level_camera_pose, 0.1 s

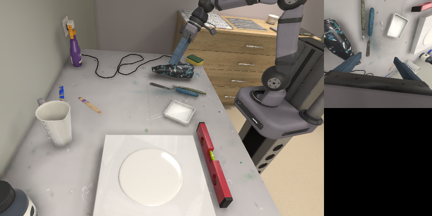R 108 408 810, -38 87 -32, -24 -43 -87, 124. Camera 557, 8 65 76, 99 -12 0
R527602452462587468476457413124

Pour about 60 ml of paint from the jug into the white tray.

R521601446453579460464442427121
